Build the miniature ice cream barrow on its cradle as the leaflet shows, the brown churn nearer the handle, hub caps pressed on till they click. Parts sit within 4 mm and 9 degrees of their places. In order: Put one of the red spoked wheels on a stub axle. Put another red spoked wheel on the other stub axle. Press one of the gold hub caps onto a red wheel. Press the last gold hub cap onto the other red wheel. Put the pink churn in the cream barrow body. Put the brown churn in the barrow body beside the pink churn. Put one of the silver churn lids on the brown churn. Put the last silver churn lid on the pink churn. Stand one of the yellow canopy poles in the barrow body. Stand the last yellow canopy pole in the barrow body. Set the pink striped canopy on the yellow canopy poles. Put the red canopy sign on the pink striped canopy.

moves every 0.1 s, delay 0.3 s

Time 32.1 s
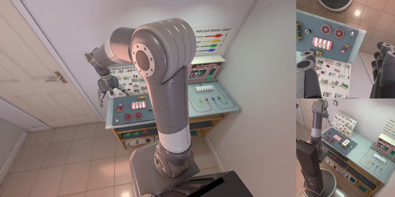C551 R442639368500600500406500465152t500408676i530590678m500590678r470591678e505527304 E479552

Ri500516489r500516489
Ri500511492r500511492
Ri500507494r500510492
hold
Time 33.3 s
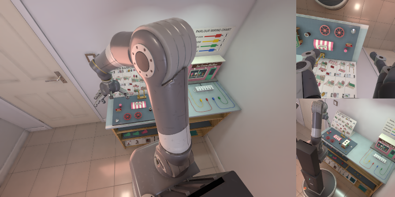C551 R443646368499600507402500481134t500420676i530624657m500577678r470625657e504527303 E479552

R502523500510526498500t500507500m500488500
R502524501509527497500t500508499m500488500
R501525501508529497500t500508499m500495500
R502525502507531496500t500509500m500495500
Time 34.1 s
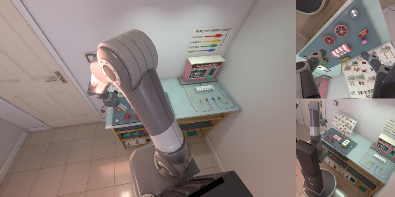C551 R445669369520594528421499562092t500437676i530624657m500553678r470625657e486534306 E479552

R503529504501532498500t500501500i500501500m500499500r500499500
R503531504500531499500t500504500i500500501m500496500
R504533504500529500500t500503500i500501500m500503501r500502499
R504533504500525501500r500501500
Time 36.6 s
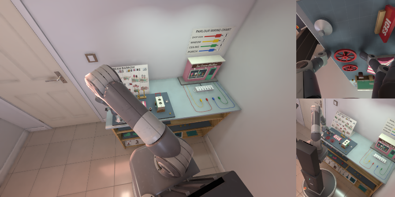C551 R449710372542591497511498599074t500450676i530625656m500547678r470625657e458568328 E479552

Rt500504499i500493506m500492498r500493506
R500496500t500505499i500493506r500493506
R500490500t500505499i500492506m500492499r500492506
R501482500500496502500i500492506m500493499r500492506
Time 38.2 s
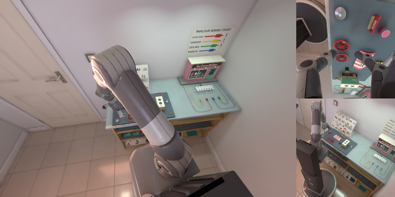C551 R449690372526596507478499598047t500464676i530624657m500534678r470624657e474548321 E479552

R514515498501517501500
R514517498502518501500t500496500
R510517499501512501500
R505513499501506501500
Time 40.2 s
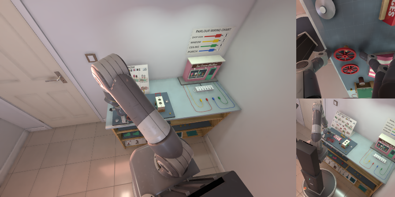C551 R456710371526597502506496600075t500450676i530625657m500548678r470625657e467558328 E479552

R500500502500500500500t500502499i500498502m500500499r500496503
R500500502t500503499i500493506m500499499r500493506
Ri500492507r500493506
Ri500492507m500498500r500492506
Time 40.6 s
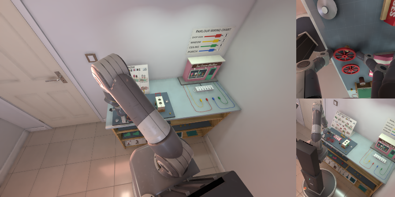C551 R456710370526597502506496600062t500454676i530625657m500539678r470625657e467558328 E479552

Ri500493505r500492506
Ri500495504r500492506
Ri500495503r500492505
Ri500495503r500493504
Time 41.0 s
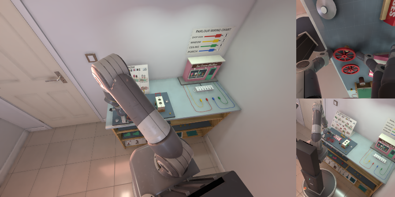C551 R456710370526597502506496600061t500453676i530616665m500538677r470615665e467558328 E479552

R500499501i500497502r500495503
R500493501i500495503r500494503
R500485501500499501500
R501478500499492504500t500507499i500497502m500495500r500496502
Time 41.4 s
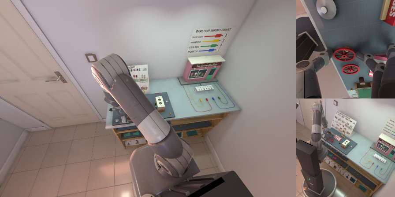C551 R456710370526597502506496600061t500453676i530609669m500537677r470606671e467558328 E479552

R502474499499484507500t500507500i500497501
R501476500499483507500t500505500i500519485m500498501r500524484
R501488500499491504500t500500501i500520485
R500498500t500503500i500514490m500495500r500515489
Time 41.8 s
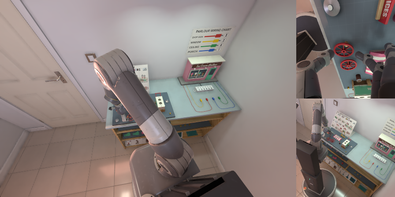C551 R456703370521598504498497600053t500459675i530605672m500535677r470601673e472553326 E479552

Rt500500501i500506495m500499500r500506495
Rt500502500m500501500
hold
R500501500500501500500t500496500m500507501
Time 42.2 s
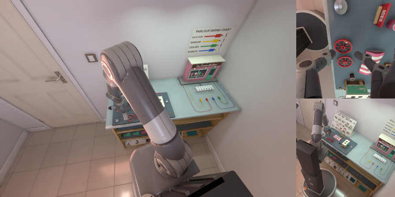C551 R456698370516599505486497599047t500462676i530623659m500532678r470622659e479547325 E479552

R500504500500506498500t500487500m500515500
R501507499501510496500t500487500
R501509499501512496500
R500510499500511496500
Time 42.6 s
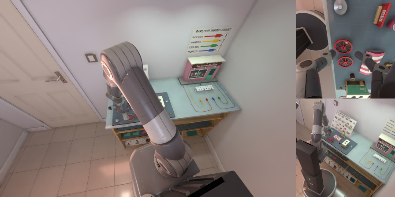C551 R456698370516599505488497599052t500461676i530624657m500537678r470625657e479547325 E479552

R501511499500510497500
R501511500500508497500
R501510500500504498500
R500510499500502499500
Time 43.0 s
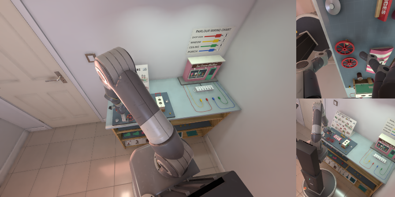C551 R456703370523597502505497600075t500450676i530624657m500548678r470625657e473552325 E479552

R499509500
R500509500
R500508500
R500506500
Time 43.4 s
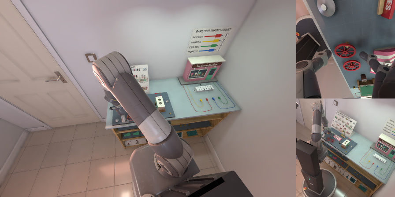C551 R456707370525597500512497599075t500450676i530624657m500548678r470625657e469556327 E479552

hold
hold
Rt500502500m500498500
R501500500501500500500t500510500m500490500
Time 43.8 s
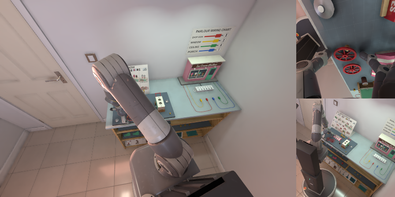C551 R456710370526597500511497599075t500450676i530624657m500548678r470625657e468558328 E479552

Rt500512500m500488500
Rt500502500m500498500
R500500500t500504499i500496504m500495499r500497502
Rt500505499i500493506m500494499r500493506
Rt500506499i500493506m500493499r500493506
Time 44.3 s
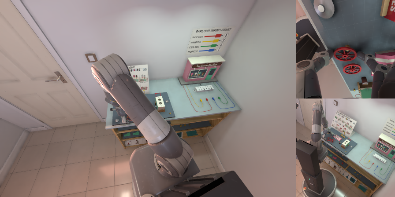C551 R456710370525597501511496599061t500456676i530624657m500540678r470625657e467558328 E479552

Rt500507499i500492506r500492506
Ri500492506m500494499r500492506
Rt500506499i500492506r500492505
Ri500492505r500492505
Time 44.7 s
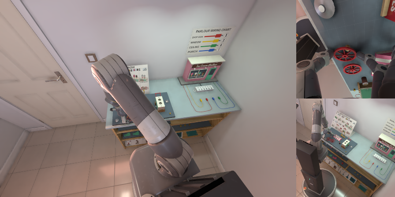C551 R456710370525597501511496599061t500456676i530618663m500539678r470618663e467558328 E479552

Ri500493505r500493504
Ri500494503r500493504
Ri500495503r500494503
hold
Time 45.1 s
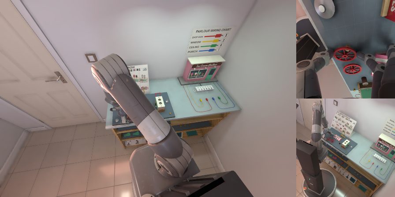C551 R456710370526597501511496599060t500456676i530608670m500539678r470608669e467558328 E479552

R499499501i500497501r500497502
R499498501
R498497501
R498497501
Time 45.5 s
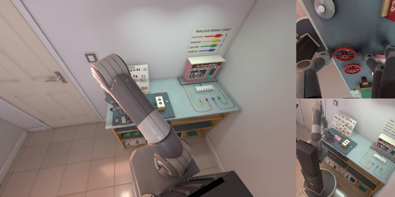C551 R456710370526597501511496599060t500456676i530603673m500539678r470601673e467558328 E479552

hold
hold
R499497501
R499496501
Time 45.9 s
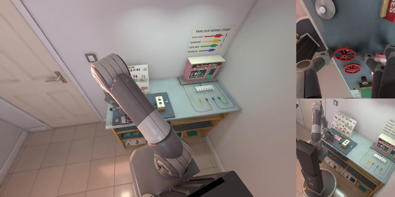C551 R456710370526597501511496599060t500455676i530600673m500539677r470600674e467558328 E479552

R500495500
R500495500
R500494500
R500494500
hold
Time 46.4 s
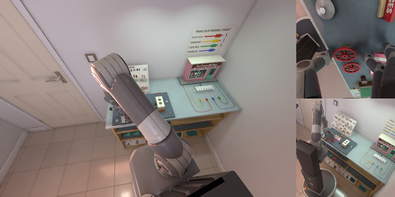C551 R456708370525597501511496599060t500456676i530600673m500539677r470600674e468557327 E479552

hold
hold
R500492500500495502500
R501482499500490504500
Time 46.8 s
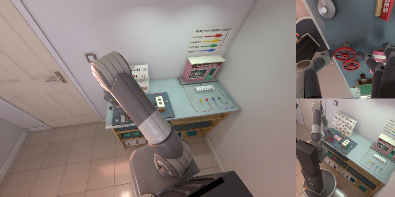C551 R456706370525597501511496599060t500456676i530600673m500539677r470600674e469556326 E479552

R502474499500483508500
R502471499499476510500
R505473502497474511500
R508477504496474510500
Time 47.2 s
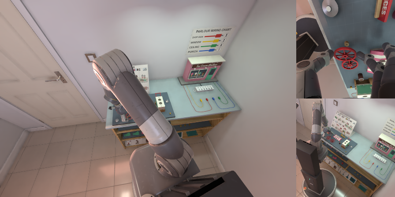C551 R456702370522597503504496600060t500456676i530600673m500539677r470600674e472552325 E479552

R512483506496475510500
R515488506495477509500e536492508
R516492507494478508500e529496509
R515495508493478507500
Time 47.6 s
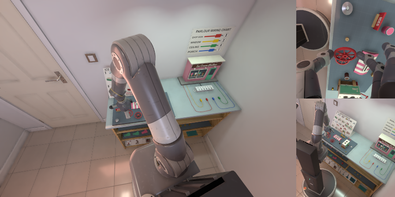C551 R457691370505600506466496594060t500456676i530600673m500539677r470600674e490541324 E479552

R516496508493478507500
R518497509492477507500
R519498509490474507500
R518499510488471506500
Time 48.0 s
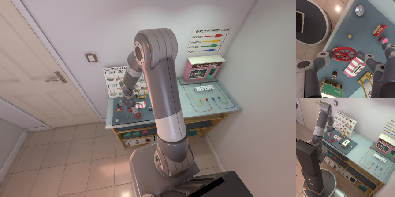C551 R464687373492600497435497576060t500456676i530600673m500539677r470600674e505538328 E479552

R518499511488471505500
R518500511488471504500
R517500510487471502500
R516501509487471500500
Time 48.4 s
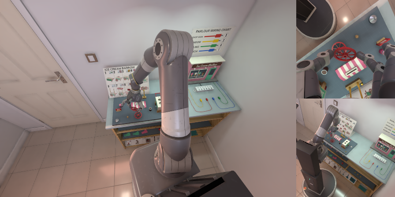C551 R471685376487597479411498545060t500456676i530600673m500539677r470600674e518544338 E479552

R516501509487471499500
R516501509488471497500
R516502509489471496500
R515503508489471494500
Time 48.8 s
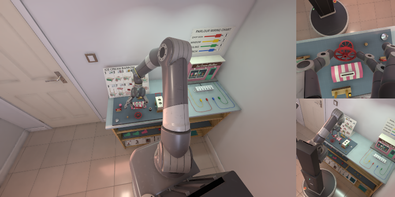C551 R479685380497591458400498502060t500456676i530600673m500539677r470600674e522555349 E479552

R515503508489471492500
R516502508490470491500
R516502507491470491500
R516503507492470490500
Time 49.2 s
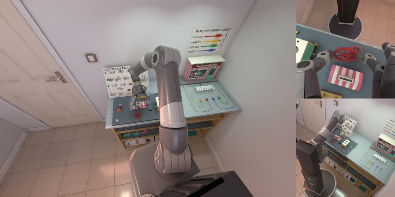C551 R487685384522582447409498459060t500457676i530600673m500539677r470600674e516566358 E479552

R517504507493470489500
R518505507495470488500
R519505507496470487500
R519509507497470487500
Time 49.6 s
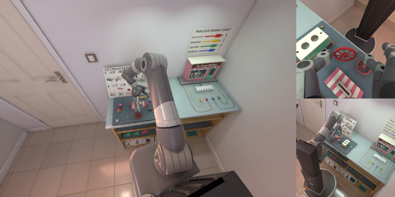C551 R496686387554570453436498423060t500457676i530600673m500539677r470600674e503573360 E479552

R518515506499470487500
R512523503500471488500e475513496
R505531500501474489500e474521498
R501531499501481492500
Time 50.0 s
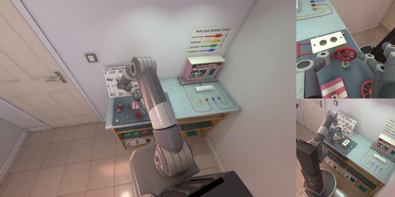C551 R505688391581555479475499403060t500457676i530600673m500539677r470600674e492575357 E479552

R500526499
R501516499
R502506500
hold
